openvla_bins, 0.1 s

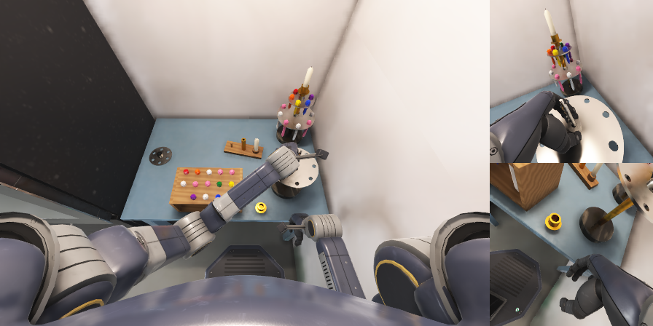R 190 276 677, -1 83 56, 0 -56 83, 41, tips 15 19 124, 24 75 126, 7 74 125, -10 40 66, -22 39 60. L 192 -1 684, 37 48 79, -3 86 -51, 21, tips 15 -26 124, 24 -61 126, 6 -62 125, -10 -42 56, -22 -42 51. Base. Head 0 59. Camera 786, 0 -52 -86

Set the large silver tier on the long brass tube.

128 128 128 128 128 128 108 128 128 128 128 128 128 128 128 128 128 128 128 128 128 128 128 130 132 128 128 128 16 128 128 128 128 128 128 128 128 128 128 128 128 128 128 128 128 128 128 128 128
